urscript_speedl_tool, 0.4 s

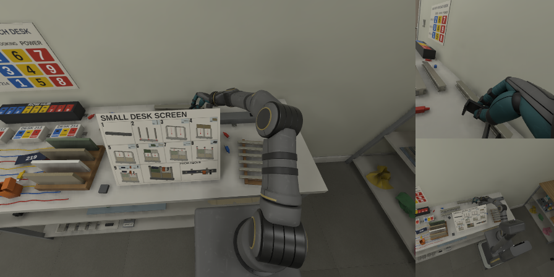R -66 597 627, -56 82 -5, -47 -27 84, 1, tips 13 32 105, 18 45 106, 3 45 106. Base. Camera 694, 0 81 59, 100 0 0

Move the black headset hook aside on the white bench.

speedl(in_tool([-0.001, 0.002, 0.002, 0.00, 0.00, 0.00]), a=5)
rq_move(255)
set_thumb([0.000, 0.000, 0.000])
set_index([0.000, 0.000, 0.000])
set_middle([0.000, 0.000, 0.000])
set_base([-0.025, -0.040, 0.000])
